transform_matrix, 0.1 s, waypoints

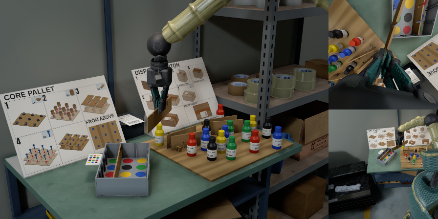R 870 -261 193, -1 -1 -100, 100 2 -1, 3. Base. Camera 368 1043 670, 33 -88 -33, -94 -35 0
matrix: -0.018 1.000 -0.007 0.870 1.000 0.018 -0.006 -0.261 -0.006 -0.007 -1.000 0.193; gripper: 0.003
base: 0.000 0.000 0.000

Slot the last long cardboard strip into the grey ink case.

matrix: -0.284 0.959 -0.005 0.884 0.959 0.284 0.006 -0.158 0.007 -0.003 -1.000 0.182; gripper: 0.000
